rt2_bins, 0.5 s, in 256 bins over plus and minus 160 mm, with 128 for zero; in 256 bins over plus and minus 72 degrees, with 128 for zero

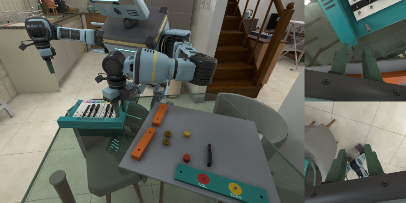R 419 -352 136, -1 0 -100, -47 -88 0, 32. L 512 157 82, -1 2 -100, -97 23 1, 25. Base. Camera 940 481 479, -77 -33 -55, -41 91 2

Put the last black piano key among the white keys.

0 128 128 128 128 128 128 181 131 183 128 128 127 165 196 128 128 128
